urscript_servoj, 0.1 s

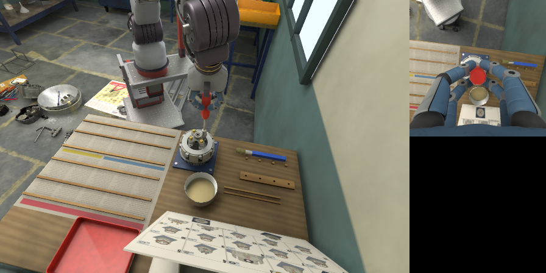R joints 1 31 80 9 85 -65, 837 33 257, -28 16 -95, 47 88 1, 5, tips 18 -10 147, 18 11 147, -18 12 147, -18 -11 147. Torso joints 391. Camera 1223 -175 626, -56 31 -77, 43 90 5
servoj([0.0117, 0.5425, 1.3983, 0.1593, 1.4905, -1.1352])
rq_move(244)
set_thumb([0.018, -0.010, 0.147])
set_index([0.018, 0.011, 0.147])
set_middle([-0.018, 0.012, 0.147])
set_ring([-0.018, -0.011, 0.147])
set_torso([0.391])

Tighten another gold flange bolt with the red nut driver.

rq_move(254)
set_thumb([0.018, 0.004, 0.140])
set_index([0.018, -0.009, 0.136])
set_middle([-0.018, -0.009, 0.136])
set_ring([-0.018, 0.010, 0.136])
